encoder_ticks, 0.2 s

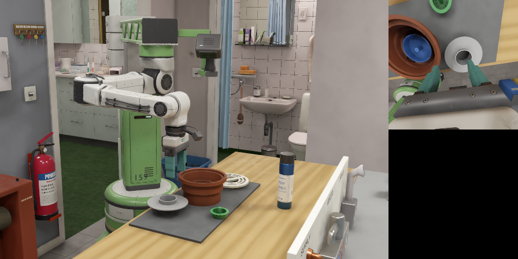R joints 57 90 -94 104 -90 86 0, 766 -28 142, 0 1 -100, 73 -68 -1, 65. Torso joints 307. Base. Camera 2078 -365 591, -93 28 -22, 29 96 1
2693,3077,975,3233,1022,3022,2052,65,307,0,0,2048

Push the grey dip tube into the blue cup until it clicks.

2710,3052,947,3190,994,2999,1995,76,307,0,0,2048
